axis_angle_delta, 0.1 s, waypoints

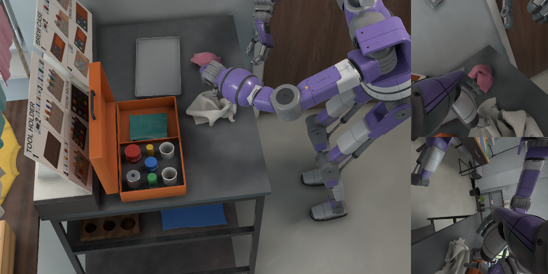R 395 -81 963, 58 27 -77, -43 90 0, 35, tips 15 22 124, 21 72 125, 4 72 125, -13 72 122. L 547 -51 861, 0 -2 -100, -9 100 -2, 54, tips 14 -11 124, 21 -80 126, 4 -80 126, -12 -79 122. Base. Camera 720 1359 2507, -6 -58 -81, -99 12 -2

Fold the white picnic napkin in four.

right position: 0.0 0.0 0.0; gripper: 3.4; thumb: 0.0 0.0 0.0; index: 0.0 0.0 0.0; middle: 0.0 0.0 0.0; ring: 0.0 0.0 0.0
left position: 0.0 -0.2 -1.0; rotation: 0.29 -0.29 -0.91 0.6; gripper: 5.7; thumb: 0.1 0.0 0.0; index: -0.1 -0.4 0.0; middle: 0.0 -0.3 0.0; ring: 0.0 -0.5 -0.1
base: 0.0 0.0 0.0
